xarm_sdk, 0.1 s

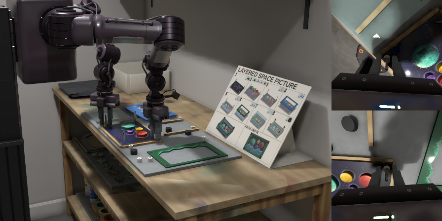R 426 -63 37, 0 0 -100, 15 -99 0, 26. L 300 154 40, 0 0 -100, 71 -70 0, 26. Base. Camera -229 -1536 609, 41 87 -28, 90 -43 0
right.set_servo_cartesian([426.4, -62.7, 36.9, -179.9, -0.2, 8.5])
right.set_gripper_position(201)
left.set_servo_cartesian([300.1, 154.2, 39.9, -179.8, 0.0, 45.4])
left.set_gripper_position(198)
base.move(0.0, 0.0, 0.0)

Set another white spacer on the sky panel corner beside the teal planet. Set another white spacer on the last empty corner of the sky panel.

right.set_servo_cartesian([426.2, -62.7, 44.2, -179.9, -0.2, 8.5])
left.set_servo_cartesian([299.9, 154.3, 47.3, -179.8, 0.1, 45.9])
left.set_gripper_position(175)
